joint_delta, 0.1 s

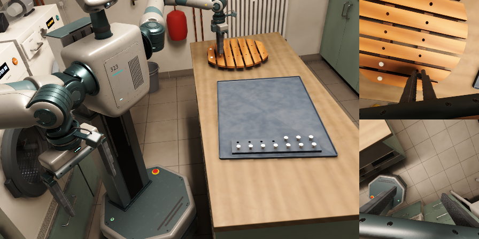R joints -4 113 17 123 -64 87 -143, 402 -450 244, 0 0 -100, 0 -100 0, 128. L joints 76 128 -86 117 -85 80 40, 157 694 79, 0 -1 -100, 79 -62 0, 14. Torso joints 666. Base. Camera 901 -672 791, -51 62 -60, 82 56 -12

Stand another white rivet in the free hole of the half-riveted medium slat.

L500505490493494492488487 B500500500
